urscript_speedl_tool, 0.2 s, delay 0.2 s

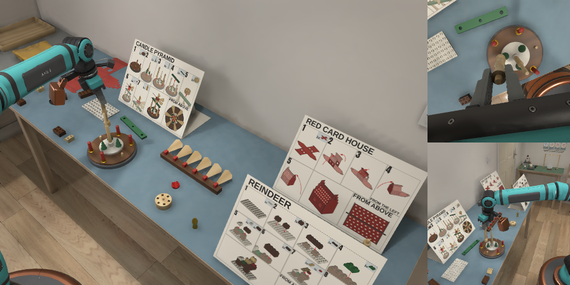R -411 851 1156, 15 98 10, 58 -1 -82, 21. Base. Camera 1081, 1 68 74, 100 -1 0

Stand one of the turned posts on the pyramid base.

speedl(in_tool([-0.005, -0.003, 0.023, 0.00, 0.00, 0.00]), a=5)
rq_move(255)
set_base([0.000, 0.000, 0.00])
